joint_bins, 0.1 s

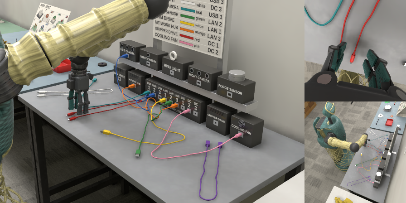R joints 112 19 55 122 -79 -56 -83, 521 42 48, -9 0 -100, -8 -100 0, 56. Torso joints 643. Camera -379 -1265 751, 66 64 -39, 70 -71 1

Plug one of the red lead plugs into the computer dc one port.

128 128 128 128 127 128 128 128 128
